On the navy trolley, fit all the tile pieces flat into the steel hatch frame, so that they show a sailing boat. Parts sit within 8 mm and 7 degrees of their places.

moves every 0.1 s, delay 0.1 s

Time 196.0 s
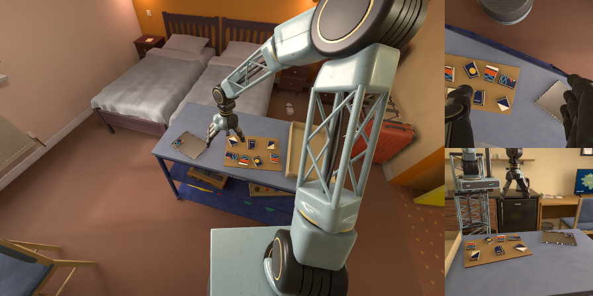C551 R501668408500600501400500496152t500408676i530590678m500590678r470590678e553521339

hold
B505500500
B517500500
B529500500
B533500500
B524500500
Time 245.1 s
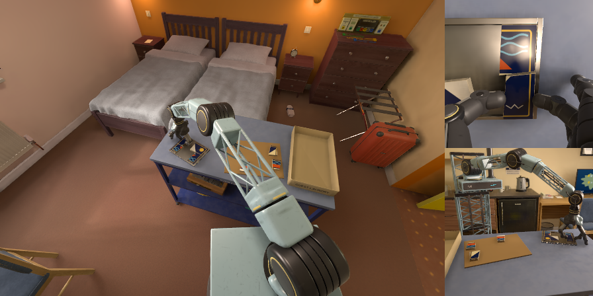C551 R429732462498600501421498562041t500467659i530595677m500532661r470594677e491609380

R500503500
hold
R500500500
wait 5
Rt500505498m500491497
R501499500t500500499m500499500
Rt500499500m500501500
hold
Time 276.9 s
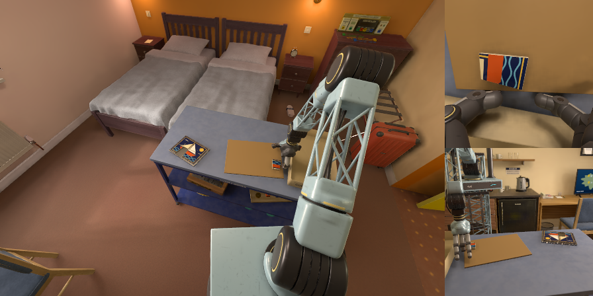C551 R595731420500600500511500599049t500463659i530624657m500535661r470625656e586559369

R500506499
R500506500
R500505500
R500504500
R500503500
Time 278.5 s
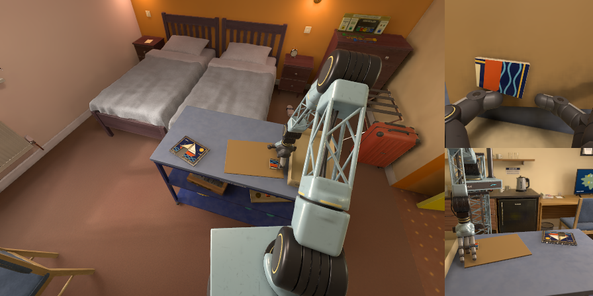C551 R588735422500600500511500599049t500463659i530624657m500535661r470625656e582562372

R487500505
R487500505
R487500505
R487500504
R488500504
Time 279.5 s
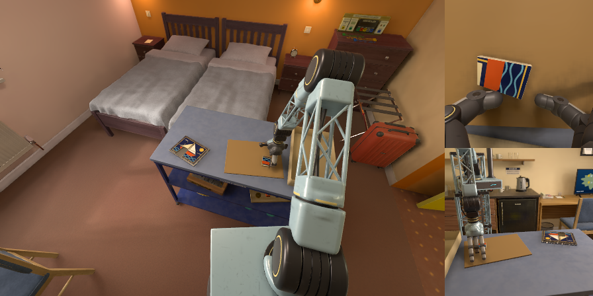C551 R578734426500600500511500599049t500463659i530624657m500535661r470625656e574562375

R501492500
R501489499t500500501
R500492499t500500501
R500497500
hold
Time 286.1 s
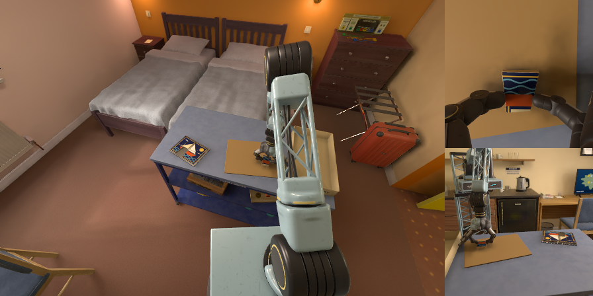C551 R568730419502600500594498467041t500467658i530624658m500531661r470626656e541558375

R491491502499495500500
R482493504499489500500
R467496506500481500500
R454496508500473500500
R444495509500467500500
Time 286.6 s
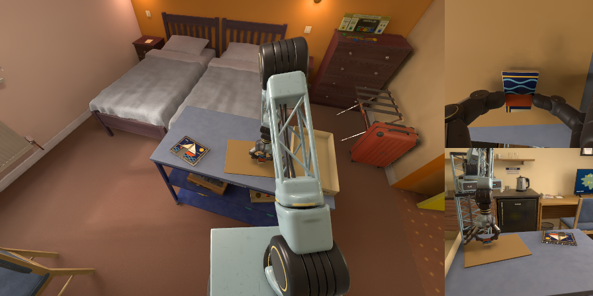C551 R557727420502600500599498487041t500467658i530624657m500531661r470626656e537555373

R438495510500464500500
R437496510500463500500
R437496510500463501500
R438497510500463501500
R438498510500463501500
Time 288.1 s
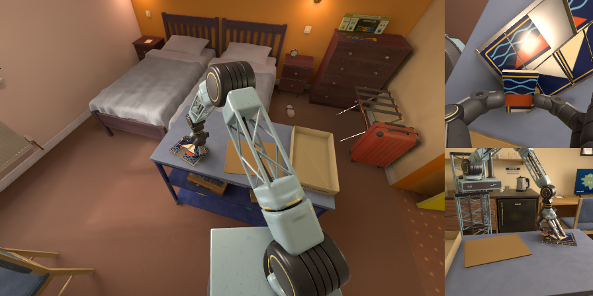C551 R458726436499600502465498594041t500467658i530624657m500531661r470626656e503569372

R443505510501466501500
R448505508501470501500
R461504506501477501500
R475504504500485501500
R489502502500493501500
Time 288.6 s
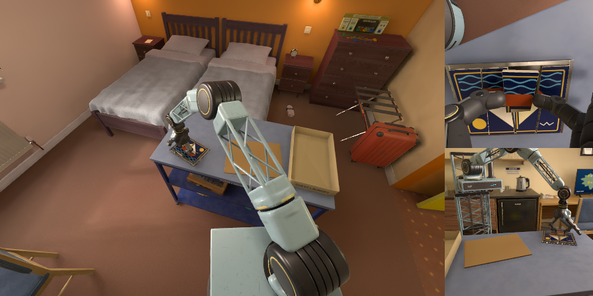C551 R432728440499600501422498562041t500467658i530624657m500531661r470626656e495585375

hold
R500500500
hold
hold
R502502500
R502504501
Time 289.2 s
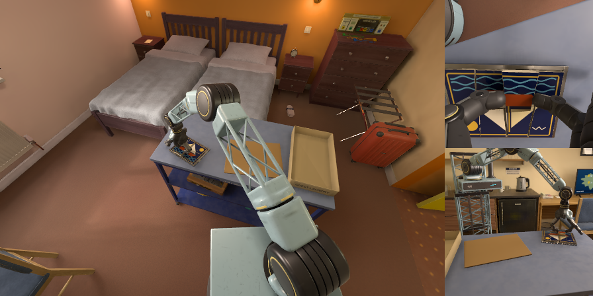C551 R430729441498600501420498559041t500467658i530624657m500531661r470626656e494587376

R501505501
R500504501
R501502501
R501502501
R501502501
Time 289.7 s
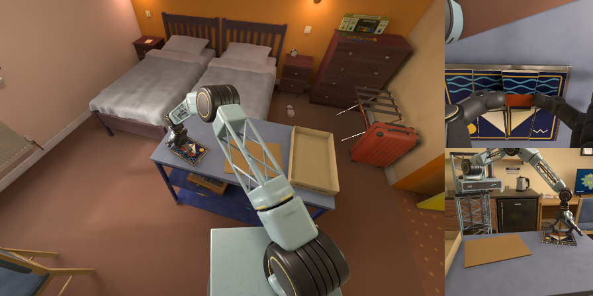C551 R431731441498600501420498559041t500467658i530624657m500531661r470626656e494589377

R500503500500499501500
R500503500
R501504499500500500500
hold
R500499500
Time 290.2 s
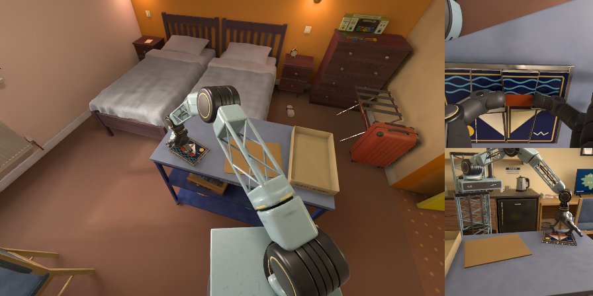C551 R431733441497600501419497559041t500467658i530624657m500531661r470626656e494590377

Ri500503497
R500500500
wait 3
Rt500510496m500485493
Rt500504498i500501499m500493497
Rt500499500i500501500m500500501
R500499500i500501500m500501500
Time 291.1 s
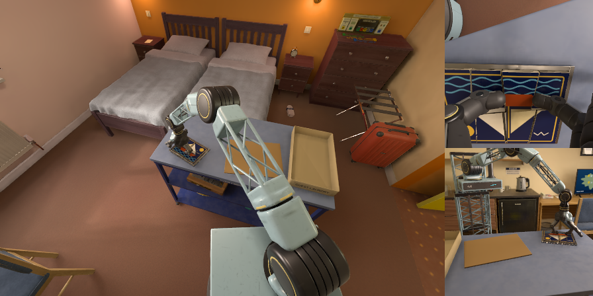C551 R431733441498600501419498559041t500467658i530624657m500531661r470626656e494590377

hold
Rt500498500m500502500
Rt500496500i500501499m500504500r500499501
Ri500505496m500503500
Ri500505496
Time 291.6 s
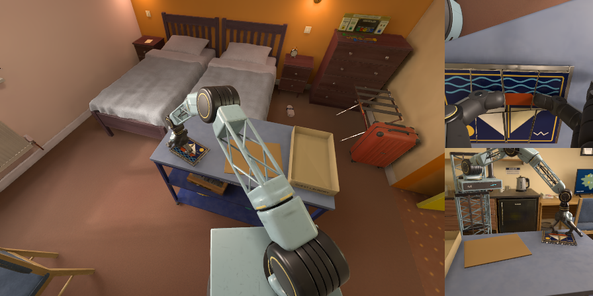C551 R431732441498600501419497559046t500465658i530620661m500534661r470626656e494590377

Ri500504496
hold
hold
R501499499i500504496
R501496500
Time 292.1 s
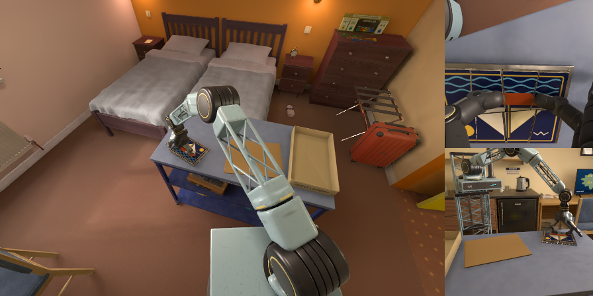C551 R431732441498600501419497559049t500463658i530621660m500535661r470625656e494590377

R500493500i500505496
R501486500i500505496
R504479500i500503497
R508468500500500499500
R512459500
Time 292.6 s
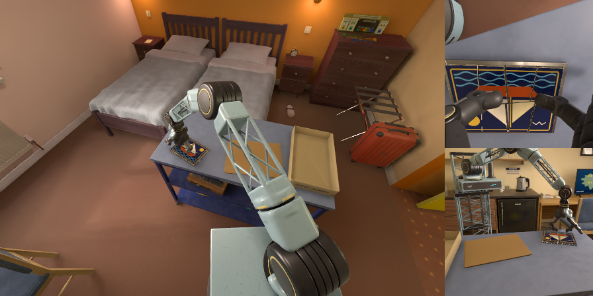C551 R432725441498600501419497559049t500463658i530624658m500535661r470625656e496585376

R513455500499500499500i500503497
R514458500499500499500
R511471500
R507484500499500499500
R504494501
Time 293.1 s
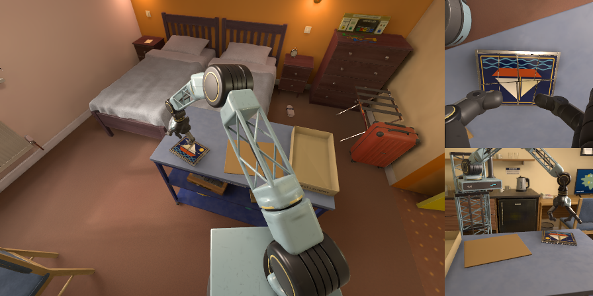C551 R438706441499600501419499559049t500463658i530623659m500535661r470625656e502570372

R502498501
hold
hold
hold
hold
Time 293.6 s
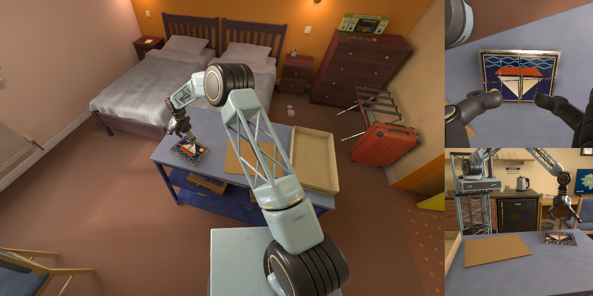C551 R439705441500600500419500559049t500463658i530623659m500535661r470625656e502569372

hold
hold
hold
hold
hold
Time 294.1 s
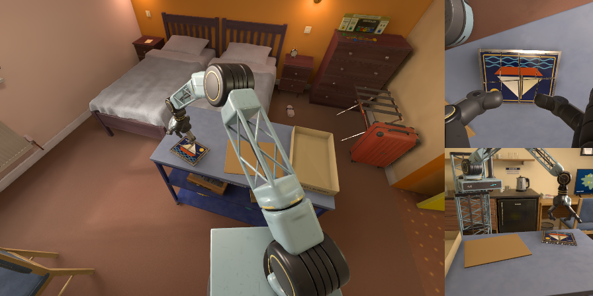C551 R439705441500600500419500559049t500463658i530623659m500535661r470625656e502569372

done
